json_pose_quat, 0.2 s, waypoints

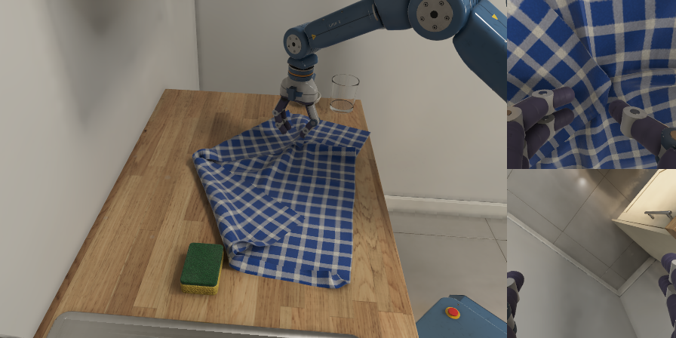R 693 -256 228, -2 7 -100, 5 100 7, 126, tips 0 -75 146, 12 74 147, -12 74 147. L 643 332 54, 1 0 -100, -95 -30 -1, 32, tips 0 25 145, 12 -24 147, -12 -24 147. Camera -14 1048 646, 60 -53 -60, -65 -76 2
{"right": {"position": [0.693, -0.256, 0.228], "rotation": [0.012, -0.022, -0.999, -0.036], "gripper": 0.126, "thumb": [0.000, -0.075, 0.146], "index": [0.012, 0.074, 0.147], "middle": [-0.012, 0.074, 0.147]}, "left": {"position": [0.643, 0.332, 0.054], "rotation": [0.005, -0.806, 0.591, -0.004], "gripper": 0.032, "thumb": [0.000, 0.025, 0.145], "index": [0.012, -0.024, 0.147], "middle": [-0.012, -0.024, 0.147]}}

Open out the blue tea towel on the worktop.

{"right": {"position": [0.694, -0.256, 0.228]}, "left": {"position": [0.644, 0.332, 0.059], "rotation": [0.004, -0.806, 0.592, -0.004], "index": [0.012, -0.025, 0.146], "middle": [-0.012, -0.025, 0.146]}}
